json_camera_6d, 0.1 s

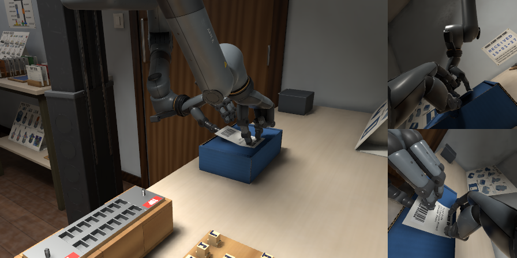R 156 18 794, 11 96 26, 76 -26 60, 17, tips 17 23 124, 26 69 125, 6 44 75, -13 40 67. L 79 -17 835, 69 67 -28, -43 69 58, 31, tips 17 -19 123, 25 -66 125, 6 -66 125, -14 -66 121. Base. Camera 376, -1 -94 -34
{"right": {"position": [0.156, 0.018, 0.794], "rotation": [-0.644, -0.130, 0.754, 0.756, -0.255, 0.602], "gripper": 0.017, "thumb": [0.017, 0.023, 0.124], "index": [0.026, 0.069, 0.125], "middle": [0.006, 0.044, 0.075], "ring": [-0.013, 0.040, 0.067]}, "left": {"position": [0.079, -0.017, 0.835], "rotation": [-0.581, 0.276, -0.766, -0.431, 0.694, 0.577], "gripper": 0.031, "thumb": [0.017, -0.019, 0.123], "index": [0.025, -0.066, 0.125], "middle": [0.006, -0.066, 0.125], "ring": [-0.014, -0.066, 0.121]}, "base": [0.000, 0.000, 0.000]}

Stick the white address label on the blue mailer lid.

{"right": {"position": [0.155, 0.027, 0.795], "rotation": [-0.643, -0.131, 0.754, 0.757, -0.256, 0.601], "gripper": 0.014, "thumb": [0.018, 0.026, 0.124], "index": [0.025, 0.070, 0.125], "middle": [0.006, 0.044, 0.075], "ring": [-0.013, 0.040, 0.067]}, "left": {"position": [0.080, -0.019, 0.835], "rotation": [-0.581, 0.276, -0.766, -0.433, 0.691, 0.578], "gripper": 0.030, "thumb": [0.016, -0.019, 0.123], "index": [0.025, -0.065, 0.125], "middle": [0.006, -0.065, 0.125], "ring": [-0.014, -0.066, 0.121]}, "base": [0.000, 0.000, 0.000]}
